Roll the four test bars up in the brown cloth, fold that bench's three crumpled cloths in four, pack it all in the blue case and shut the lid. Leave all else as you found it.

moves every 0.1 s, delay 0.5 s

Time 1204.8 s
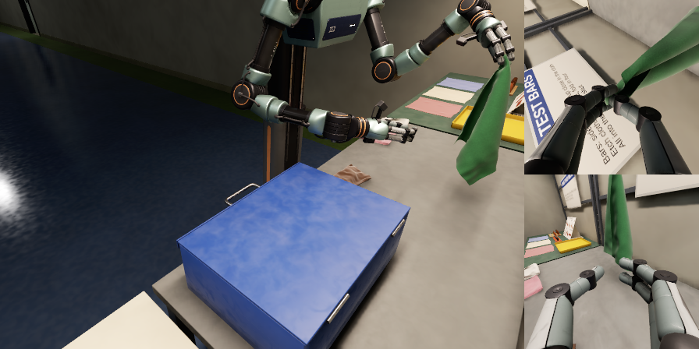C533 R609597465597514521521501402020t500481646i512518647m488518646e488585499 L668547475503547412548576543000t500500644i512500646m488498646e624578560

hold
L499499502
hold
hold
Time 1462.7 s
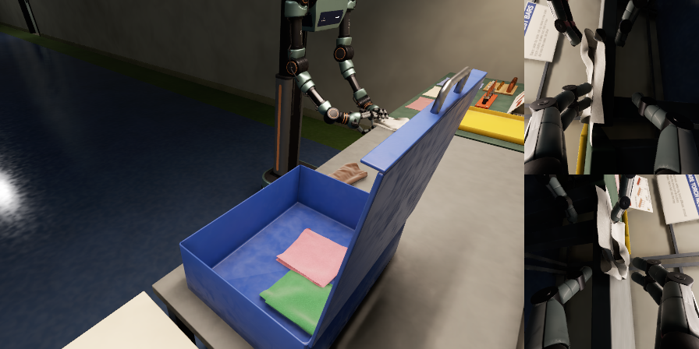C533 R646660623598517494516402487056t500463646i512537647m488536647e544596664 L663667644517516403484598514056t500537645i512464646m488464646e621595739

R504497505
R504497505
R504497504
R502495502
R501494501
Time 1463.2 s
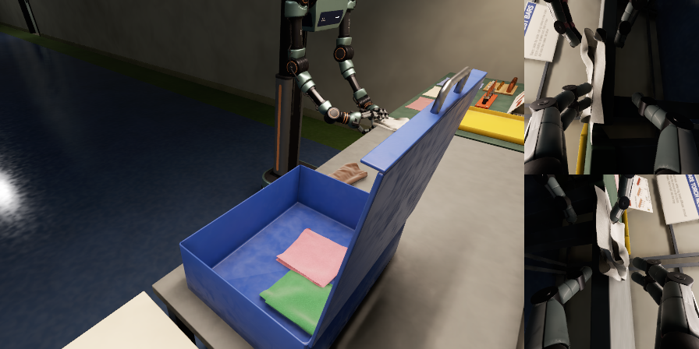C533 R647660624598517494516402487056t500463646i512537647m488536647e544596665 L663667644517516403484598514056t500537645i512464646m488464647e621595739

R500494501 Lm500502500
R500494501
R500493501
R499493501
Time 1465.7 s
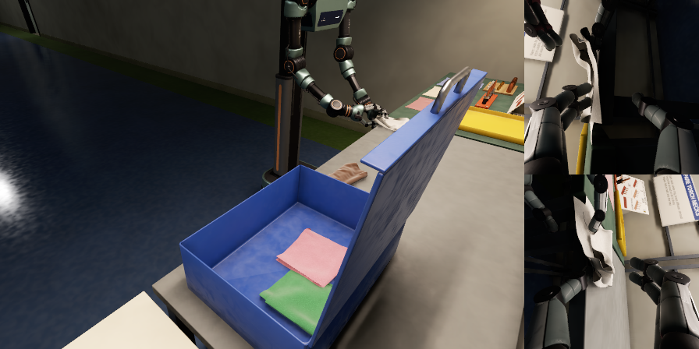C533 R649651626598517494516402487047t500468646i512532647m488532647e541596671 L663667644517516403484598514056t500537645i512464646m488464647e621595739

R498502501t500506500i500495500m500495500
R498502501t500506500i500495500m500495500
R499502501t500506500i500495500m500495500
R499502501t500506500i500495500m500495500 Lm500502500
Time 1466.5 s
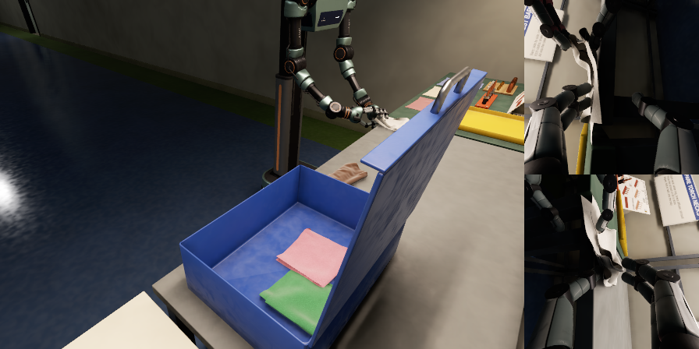C533 R648654626598517494516402487022t500482646i512521647m488520647e541596670 L663667644517516403484598514056t500537645i512464646m488464646e621595739

R498503501t500506500i500495500m500495500
R498503501t500506500i500494500m500495500
R499502501t500506500i500494500m500494500
R499501501t500505499i500493499m500494499
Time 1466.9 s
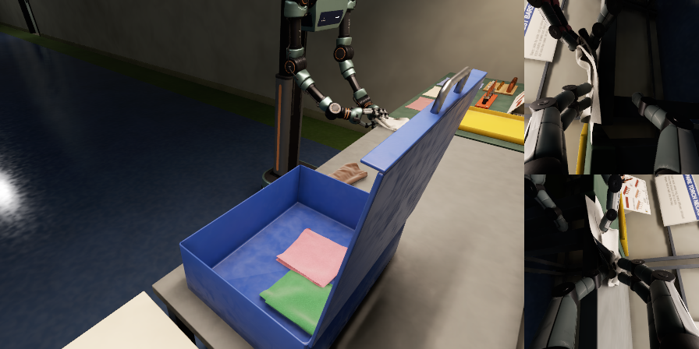C533 R648655627598517494516402487009t500489646i512515647m488515647e542596669 L663667644517516403484598514056t500537645i512464646m488464646e621595739

Ri500493499m500493499
R499500501i500492499m500493499
Rt500504498i500491498m500493499
Rt500510496i500492497m500493497
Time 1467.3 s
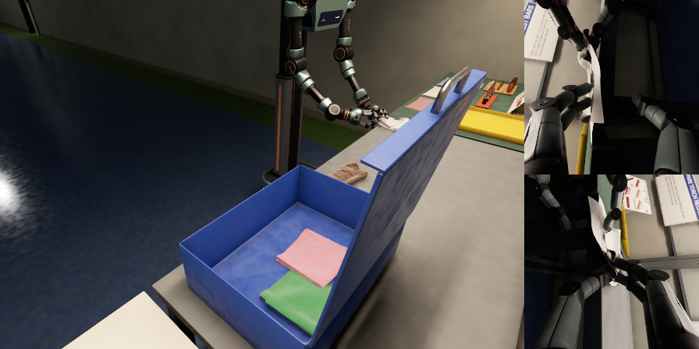C533 R648657627598517494516402487000t500494647i512511647m488510647e542596669 L663667644517516403484598514056t500537645i512464646m488464646e621595739

Rt500522488i500483491m500484492
Rt500532479i500475485m500477486 Lm500502500
Rt500534476i500473484m500474485
hold
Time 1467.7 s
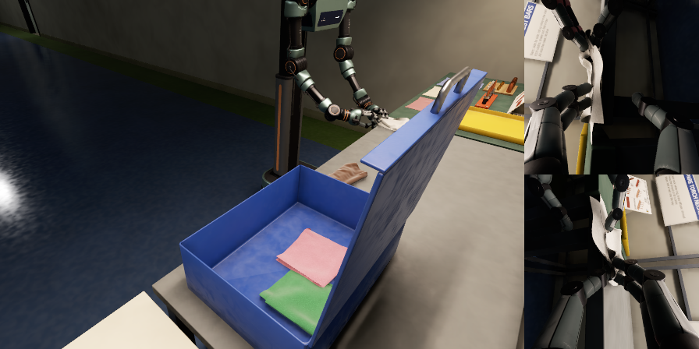C533 R648657627598517494516402487000t500494647i512508649m488507648e542596669 L663667644517516403484598514056t500537645i512464646m488464646e621595739

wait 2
R499499500 Lm500503500
R498499499
R497499499
R496499499
R496499499 Lm500503500
R496499498
R497500498
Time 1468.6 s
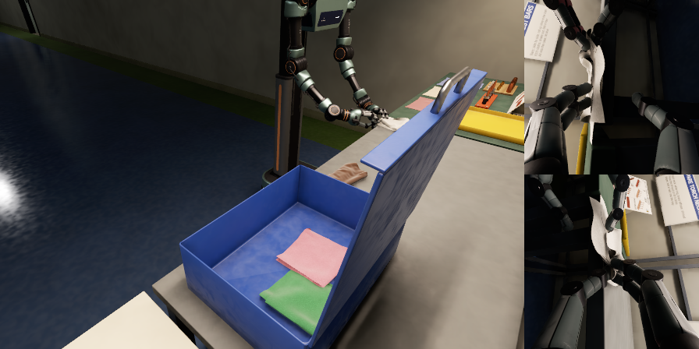C533 R647657627598517494516402487000t500495647i512507648m488505647e542596668 L663667644517516403484598514056t500537645i512464646m488464647e621595739

R497500498 Lm500502500
R497499499
R497499499
R497499499
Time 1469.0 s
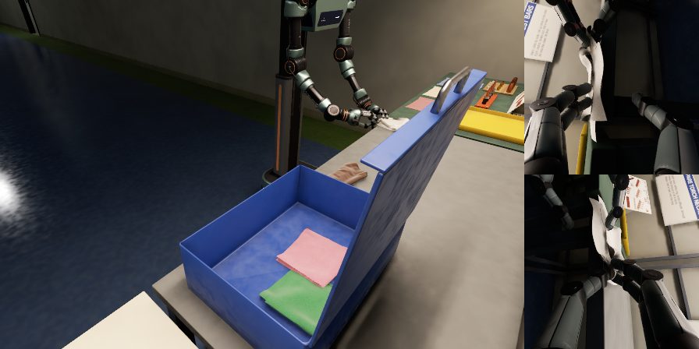C533 R646657626598517494516402487000t500495647i512507648m488505647e541596668 L663667644517516403484598514056t500537645i512464646m488464647e621595739

R497499499
hold
R499499500
R499499500
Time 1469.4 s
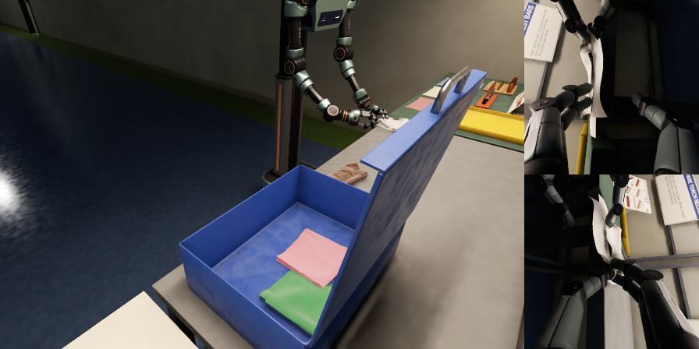C533 R645657625598517494516402487000t500495647i512507648m488505647e541596668 L663667644517516403484598514056t500537645i512464646m488464647e621595739

hold
hold
hold
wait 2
Lm500503499
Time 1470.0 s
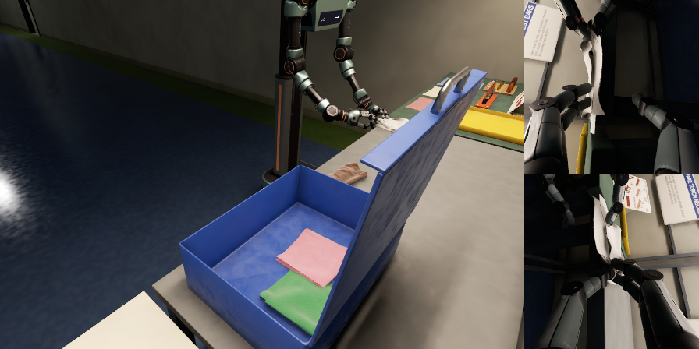C533 R645657625598517494516402487000t500495647i512507648m488505647e540596667 L663667644517516403484598514056t500537645i512464646m488464647e621595739

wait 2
L500497501
L500494501
L500493500m500502500
L501492499m500501500
L501492499m500499500
L502491498m500498500
L503491498
L502492498
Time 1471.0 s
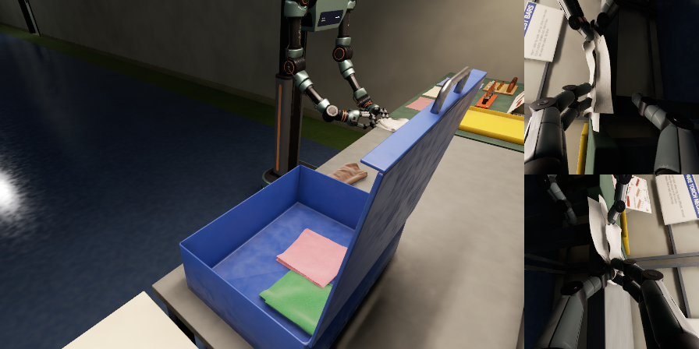C533 R645657625598517494516402487000t500495647i512507648m488505647e540596667 L663665644517517403484598514055t500537645i512464646m488466646e619595741

R499499501 L501493499
L500493500
L500493501
L500493500
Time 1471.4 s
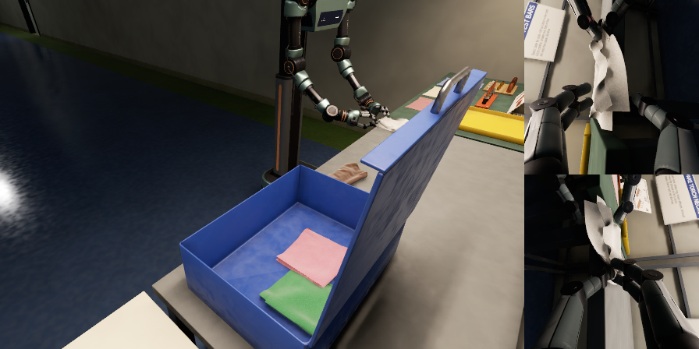C533 R645657625598517494516402487000t500495647i512507648m488505647e540596667 L664662643517517403484598514056t500537645i512464646m488465646e617595742

L499493500
L499493501
L499493501
L500493501
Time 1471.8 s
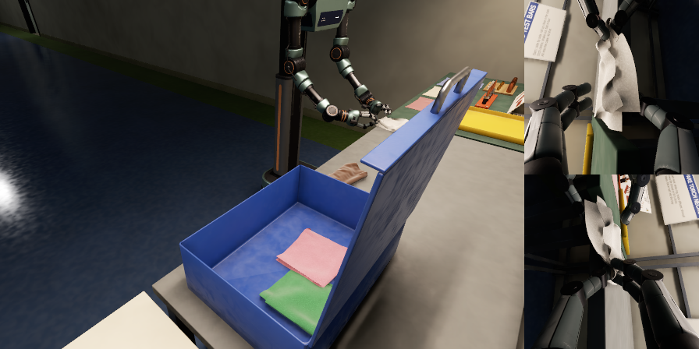C533 R644657625598517494516402487000t500495647i512507648m488505647e540596667 L664659643517517403484598514056t500537645i512464646m488465646e615595743

L499493501
L499493501
L499494501
L500493500
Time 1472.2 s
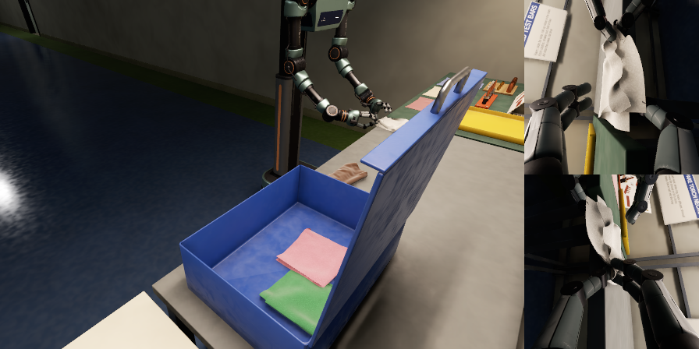C533 R644657625598517494516402487000t500495647i512507648m488505647e540596667 L664657643517517403484598514056t500537645i512464646m488465646e613595744

L500493500
L499493501
L499494501
L499493501
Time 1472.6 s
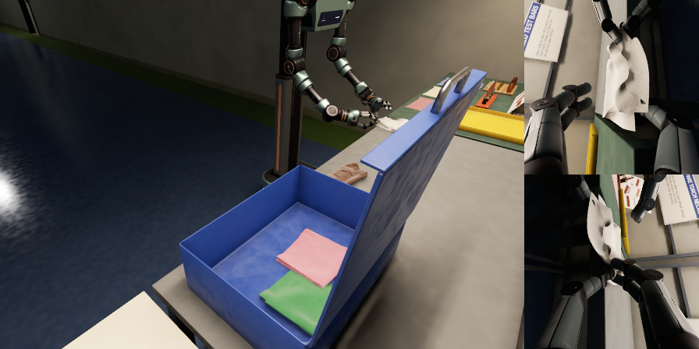C533 R644657625598517494516402487000t500495647i512507648m488505647e540596667 L664654643517517403484598514056t500537645i512464646m488465646e611595746

hold
hold
hold
hold
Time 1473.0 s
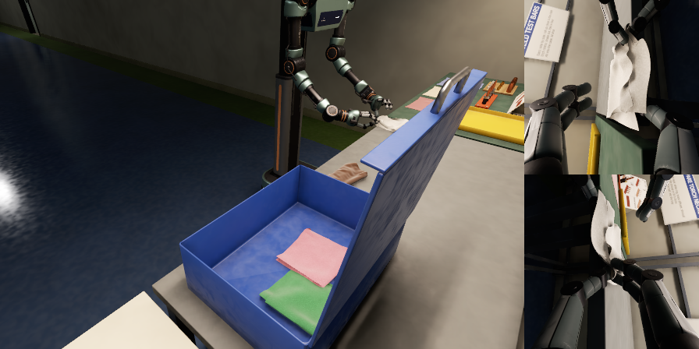C533 R644657625598517494516402487000t500495647i512507648m488505647e540596667 L664652643517517403484598514056t500537645i512464646m488465646e610595746

hold
L500500500501500501500t500495500i500505500m500504500
L500500499503500504500
L501500498506500507500t500495500m500504500
L501501498508501510500t500495500i500505500m500504500
L501502498509501512500t500495500i500505500m500504500
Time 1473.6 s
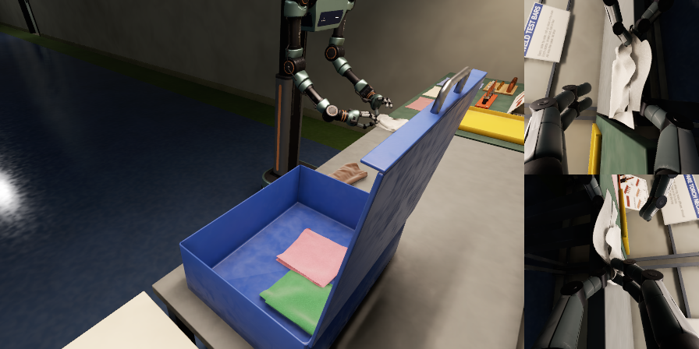C533 R645657625598517494516402487000t500495647i512507648m488505647e540596667 L664651643517516403484598514056t500537645i512464646m488465646e609595747

L502502498510500512500t500495500i500505500m500504500
L502501499510500512500t500495500i500505500m500504500
L501501499509500511500t500495500i500505500m500504500
L500502500507500509500t500495500i500505500m500504500
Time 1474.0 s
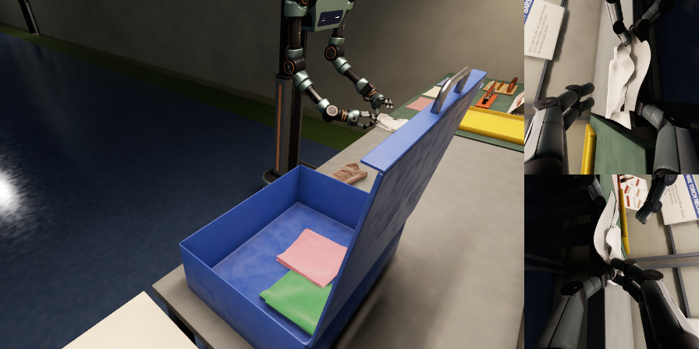C533 R644657625598517494516402487000t500495647i512507648m488505647e540596667 L665652642515525404475594521046t500532645i512469646m488469646e608595747

L499502500505500506500t500495500i500505500m500504500
Lt500495500i500505500m500504500
L498501501501501501500t500495500i500504500m500504500
L497501501t500495500i500504500m500504500
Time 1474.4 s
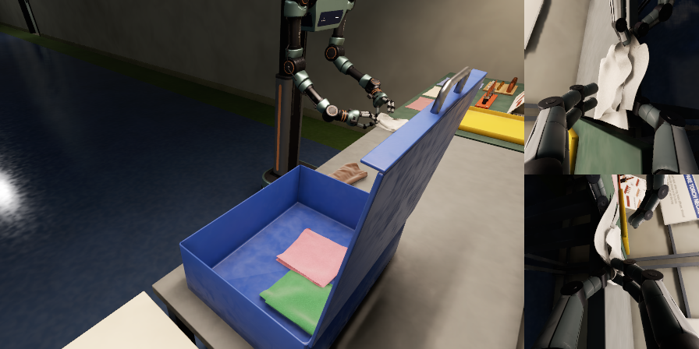C533 R644657625598517494516402487000t500495647i512507648m488505647e540596667 L665653642509540409460585534035t500526645i512475646m488473646e609595745

L497501502t500495500i500504500m500504500
L497501502t500495500i500504500m500504500
L497501501t500495500i500504500m500504500
L497502501t500495500i500505500m500504500
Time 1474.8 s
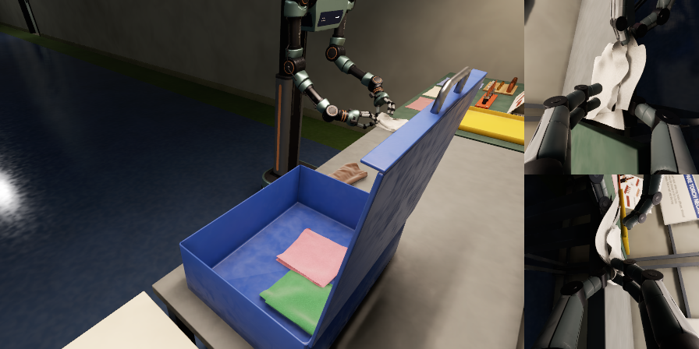C533 R644657625598517494516402487000t500495647i512507648m488505647e540596667 L665654642506545411455581538024t500520645i512480646m488478646e610595745

Lt500495500m500504500
L498501502t500495500i500505500m500504500
L498501502t500495500i500505500m500504500
L498501502t500495500i500505500m500504500
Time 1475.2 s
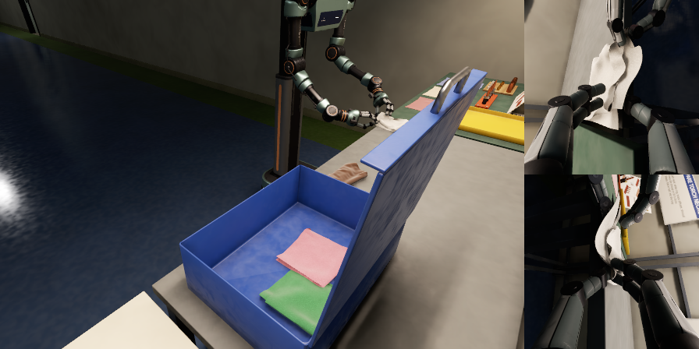C533 R644657625598517494516402487000t500495647i512507648m488505647e540596667 L664655642506545411455581538014t500514645i512485646m488482646e609595745

Lt500495500i500505500m500504500
L499500501t500494500i500505500m500505500
Lt500496499i500506499
Lt500498499i500508499m500507499
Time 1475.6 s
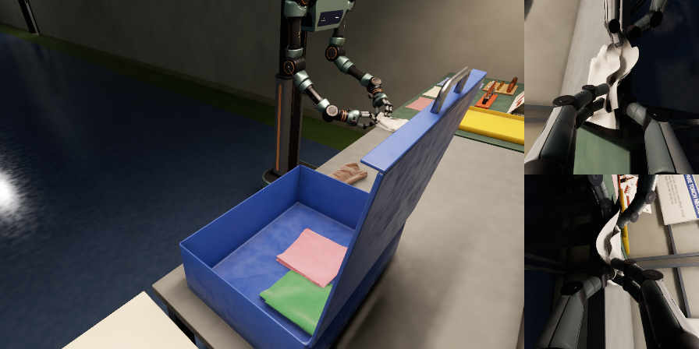C533 R644657625598517494516402487000t500495647i512507648m488505647e540596667 L663656642506545411455581538003t500509645i512490647m488486646e609595745

Li500509498m500508499
Lm500508499
Li500504498m500508499
Lm500509498
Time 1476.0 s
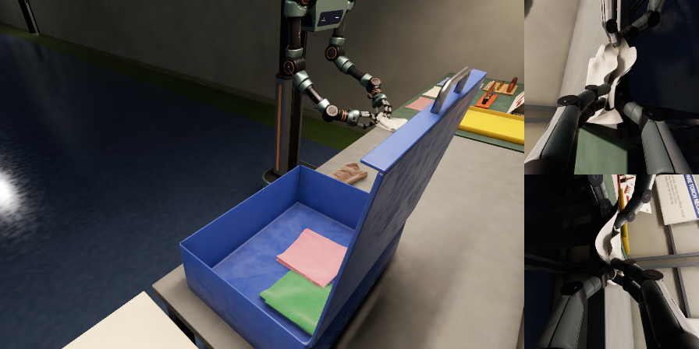C533 R644657625598517494516402487000t500495647i512507648m488505647e540596667 L663657642506545411455581538001t500507647i512491648m488487648e609595745

Lt500494498i500504498m500507498
Lt500484492i500513494m500512494
Lt500473485i500522489m500520489
R500498500501499501500 L500498500499500499500t500465477i500529484m500527484
R502494499503499503500 L501495500498500498500
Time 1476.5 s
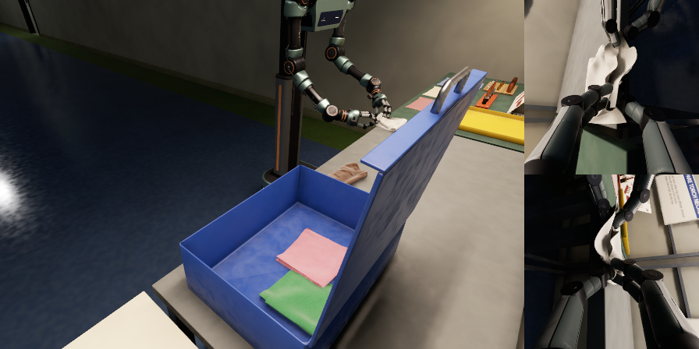C533 R644657625598517494516402487000t500495647i512507648m488505647e540596667 L663657642506545411455581538001t500510648i512493648m488492649e609595745

R503490497505499506500 L502492501498500497500
R503489497507499507500 L502491501497500496500i500528484
R503489496507500507500 L502491501497500496500
R503489497507500507500 L503491500497500496500
R503489497507499507500 L503490500497501496500
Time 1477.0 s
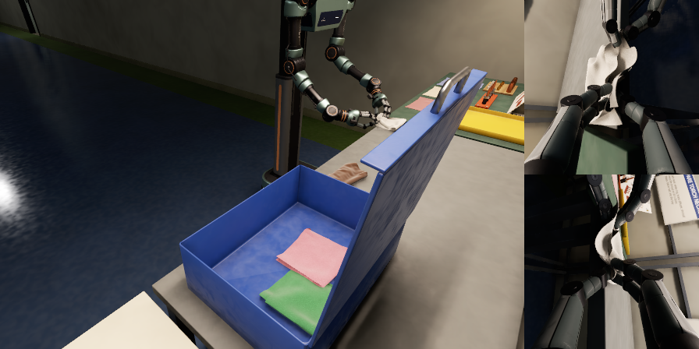C533 R645657624598518495517403486000t500495647i512506648m488505647e540596668 L663656642506544411456582537000t500509647i512494648m488493648e609595745

R504488496506499506500 L503490500497501497500
R505487496506499505500 L504489500
R505486497505499505500 L505487499
R506485497504499504500 L507485499501501501500
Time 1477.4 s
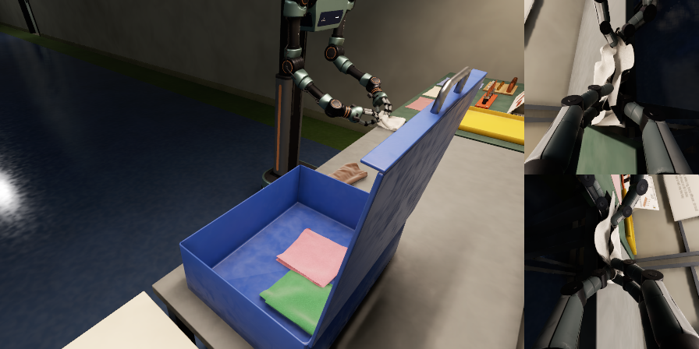C533 R646653623596528498527406477000t500495647i512507648m488505647e538596669 L664653642508541409460585534000t500507646i512495648m488494647e608595746

R507485497503499503500 L507485498502501503500
R508484498503499503500 L508484498502501504500
R508484498503499503500 L508484498502501503500
R508484497503499502500 L508484498502501503500
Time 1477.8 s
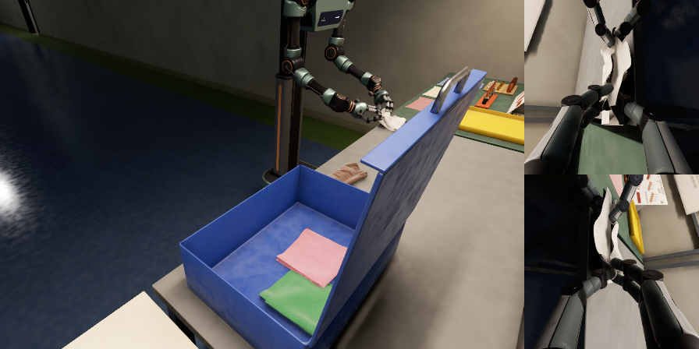C533 R648648621593536502535412469000t500495646i512507648m488505647e538596668 L666649642509538408463587532000t500507646i512495648m488494647e608595747

R507484497503499502500 L508484498502501503500
R506486498503499502500 L507486498502501503500
hold
hold
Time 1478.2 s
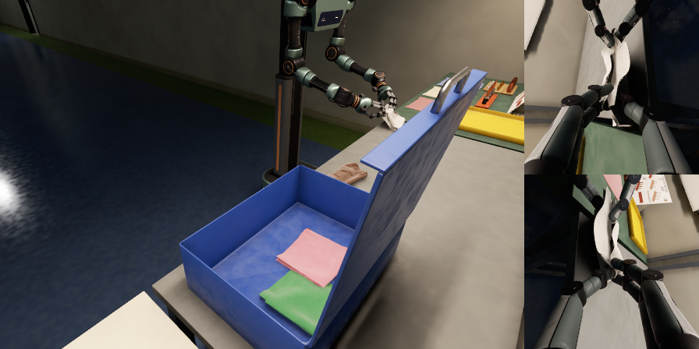C533 R651642620591541505540415465000t500495646i512507648m488505647e541596667 L669643641506540409460585535000t500507646i512495648m488494647e611595746

hold
hold
hold
hold
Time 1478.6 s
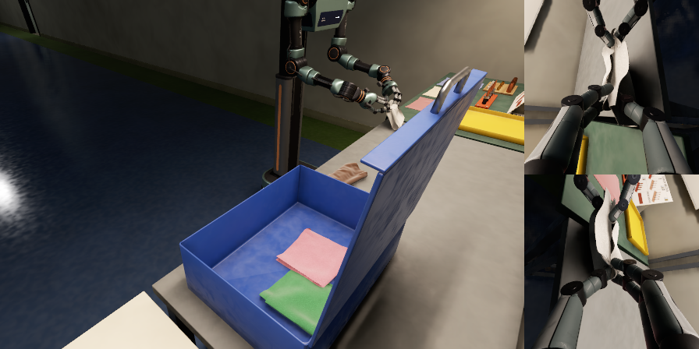C533 R654637619590543508543418462000t500495646i512506648m488505647e543596665 L673637640503543410457582538000t500507646i512495648m488494647e613595745

hold
hold
R506489497501500502500 L506489497502499501500
R512479493502501504500 L512479494503499503500
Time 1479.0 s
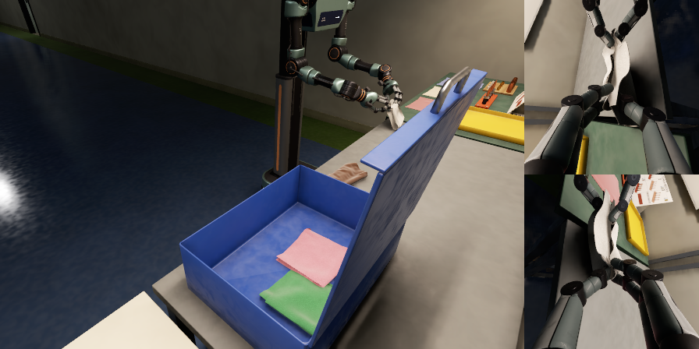C533 R654637619590543508543418462000t500495646i512506648m488505647e543596666 L672637640503543410457582538000t500507646i512495648m488494647e613595745

R516473491503501504500 L516474491504499503500
R516475491503501504500 L516475492504499503500
R515475492503501504500 L515475492504499503500
R515474492502501504500 L515474492504499503500
R514475492502501504500 L514475492504499503500
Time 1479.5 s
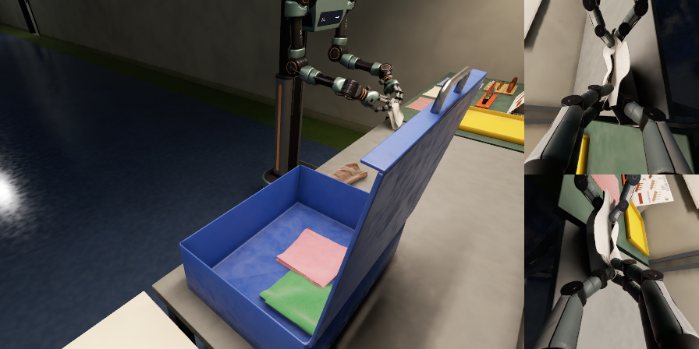C533 R657633618589545508545420461000t500495646i512506648m488505647e545596664 L675633638503545411455580539000t500507646i512495648m488494647e615595743

R514473492503501504500 L514473492504499503500
R514471492503501505500 L514471492504499504500
R513469492503501505500 L513469491504499504500
R512466492502501505500 L512466492504499503500
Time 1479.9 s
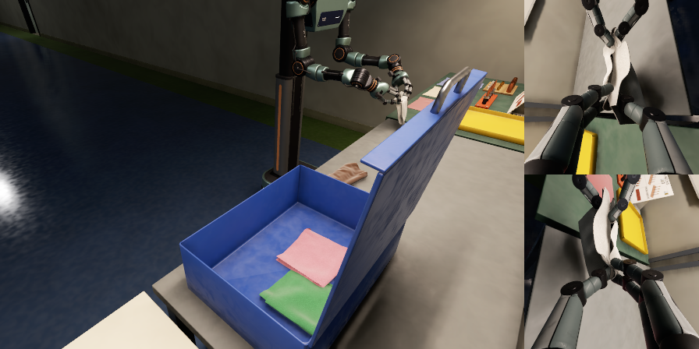C533 R664623614586550509549424457000t500496646i512506648m488505647e553595661 L682623634502550414451576543000t500507646i512495648m488494647e621594738

R511464492502501505500 L511464492505499503500
R511462492502501505500 L510462492505499503500
R511463491503501505500 L511463491505499503500
R511463491503501505500 L511463491505499503500
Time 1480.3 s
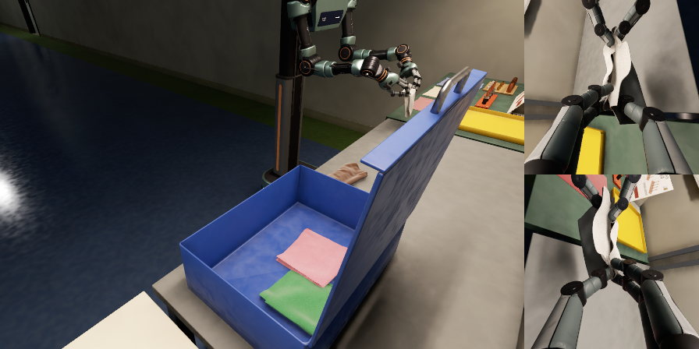C533 R670612610583555510553429453000t500496646i512506648m488505647e562592656 L688612631500555417446570547000t500507646i512495648m488494647e629592732

R511463492503501506500 L511462491505499503500
R511463492502501506500 L511463492505499503500
R510463493502501505500 L510464493504499503500
R506477496 L506478497503499502500
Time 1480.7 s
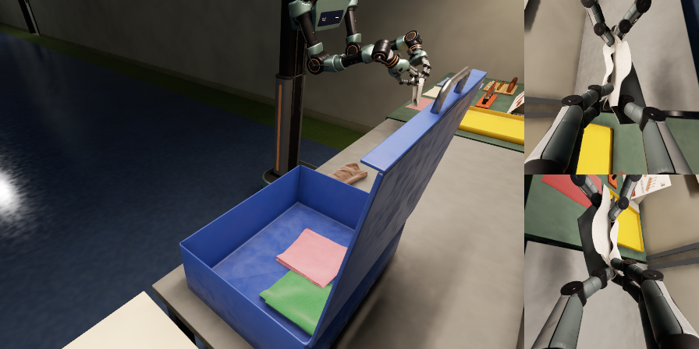C533 R675597607579561511557435450000t500496646i512506648m488505647e572587650 L693597627499561421443564550000t500507646i512495648m488494647e637587723

R501491499501501501500 L501491500
L499498501
hold
hold
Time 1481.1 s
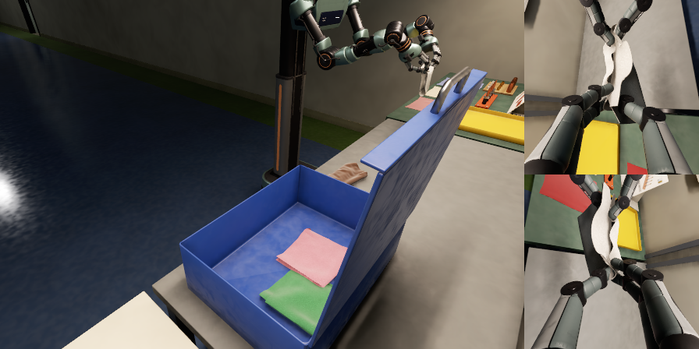C533 R680582603574567512561442447000t500496646i512507648m488505647e582579642 L697582623497566425439558554000t500507646i512495648m488494647e646579715

hold
hold
L499499501 B500498500
R499499501 B501494500
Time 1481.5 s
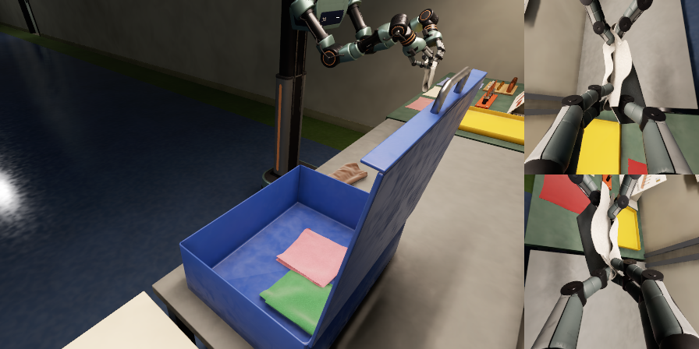C533 R680580602573567512562443446000t500496646i512507648m488505647e584578641 L698580623497567426438557554000t500507646i512495648m488494647e647578714

B501489500
B501485500
B502480500
B503476500
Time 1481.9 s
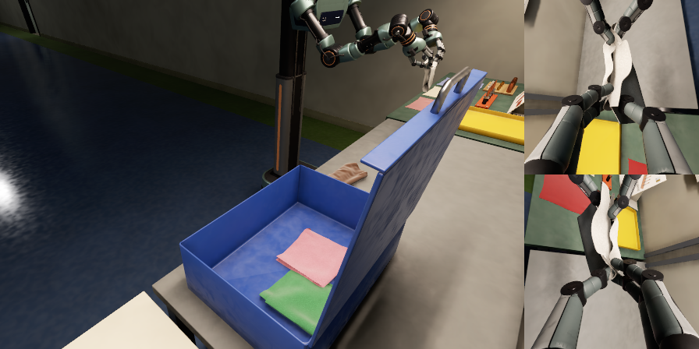C533 R680580602573567512562443446000t500496646i512507648m488505647e584578641 L698580623497567426438557554000t500507646i512495648m488494647e647578713

B503472500
B503468500
B504464500
B504461500
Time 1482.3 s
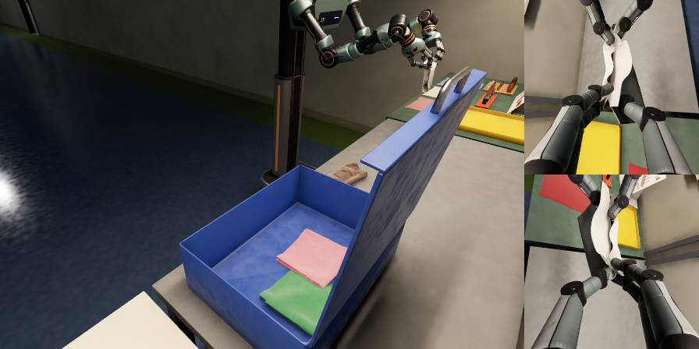C533 R677580598573567512562443446000t500496646i512507648m488505647e580578636 L695580618497567426438557554000t500507646i512495648m488494647e644578709

B504457500
R498499500 B504453500
B505450500
B506446499
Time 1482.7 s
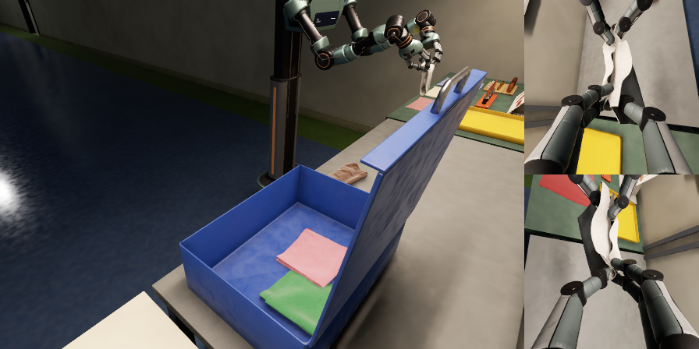C533 R669580587573567512562443446000t500496646i512507648m488505647e573578626 L687580607497567426438557554000t500507646i512495648m488494647e636578698

B506442500
B506441500
B506438500
B506436499
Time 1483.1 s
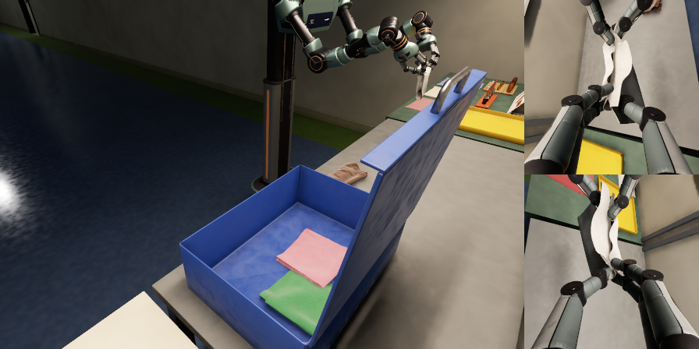C533 R658580571573567512562443446000t500496646i512507648m488505647e561578610 L676580592497567426438557554000t500507646i512495648m488494647e625578682

B507432500
B507431500
B507429500
B507427500
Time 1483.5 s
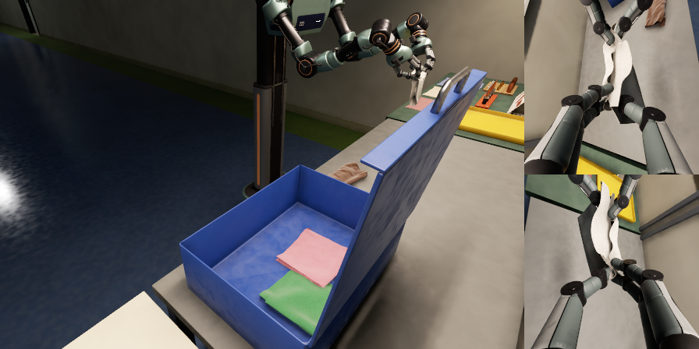C533 R643580550573567512561443446000t500496646i512507648m488505647e547578590 L661580571497567426438557554000t500507646i512495648m488494647e610578662

B508424500
B508424500
B508423499
B507424499
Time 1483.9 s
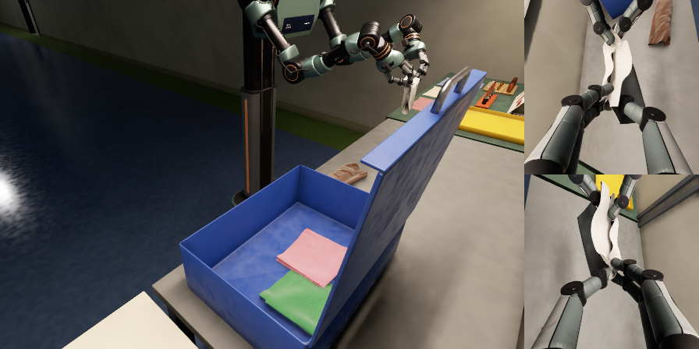C533 R626580527573567512561443446000t500496646i512507648m488505647e530578566 L644580547497567426438557554000t500507646i512495648m488494647e593578638

B508421500
B508423500
B508423500
B508421500
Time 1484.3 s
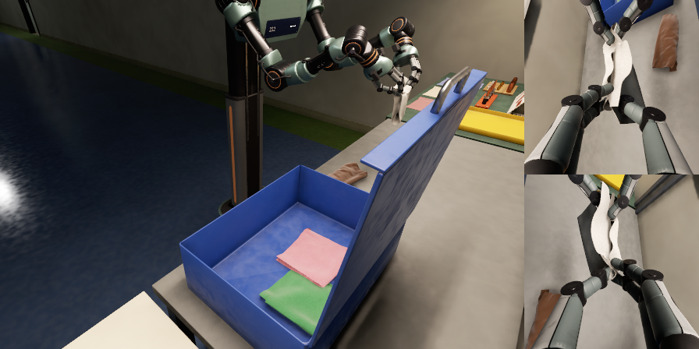C533 R607580501573567512561443446000t500496646i512507648m488505647e511578540 L625580521497567426438557554000t500507646i512495648m488494647e575578612

B508423500
B507423499
B507424500
B507425500
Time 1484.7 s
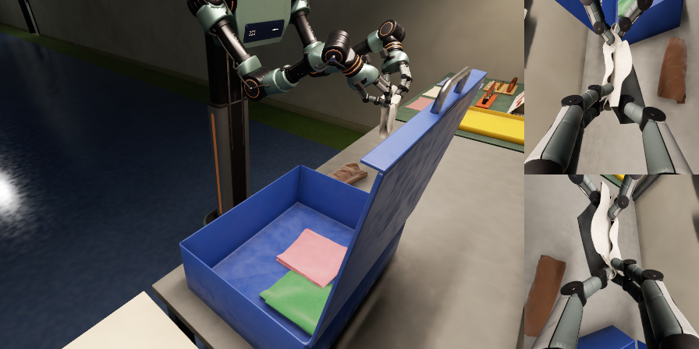C533 R588580474573567512561443446000t500496646i512507648m488505647e491578513 L606580494497567426438557554000t500507646i512495648m488494647e555578585

B508426500
B508428500
B507432500
B506433500
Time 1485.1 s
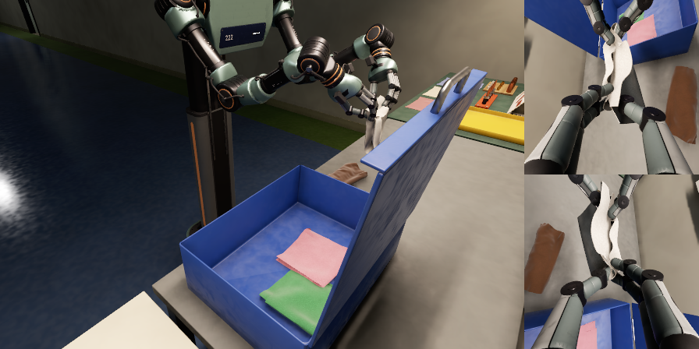C533 R569580447573567512561443445000t500496646i512507648m488505647e472578487 L587580468497567426439557554000t500507646i512495648m488494647e536578559

B506435500
B507437500
B506440499
B506443499
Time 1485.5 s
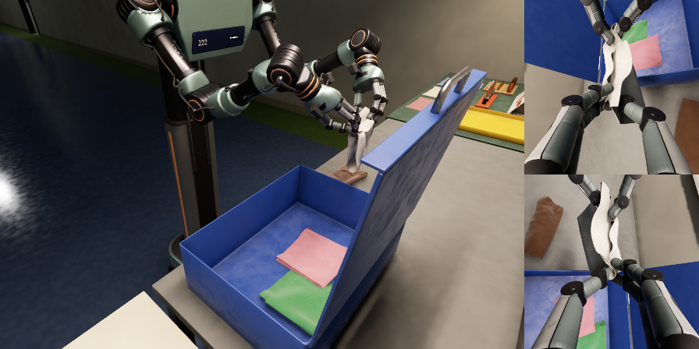C533 R551580422573567512561443445000t500496646i512507648m488505647e455578462 L569580442497567426439557554000t500507646i512495648m488494647e518578534

B505446500
B505448500
B505452500
B505457500
